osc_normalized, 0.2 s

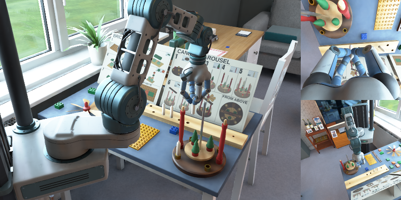R 561 100 185, 1 0 -100, 25 97 0, 7, tips 0 -11 157, 14 0 157, 0 14 157, -12 0 156. Base. Camera 13 -764 757, 33 80 -50, 92 -38 0

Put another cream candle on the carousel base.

[0.014, -0.238, 0.173, 0.016, 0.001, -0.111, 1.00, 0.000, 0.000, 0.000, 0.000, 0.000, 0.000, 0.000, 0.000, 0.000, 0.000, 0.000, 0.000, 0.000, 0.000, 0.000]
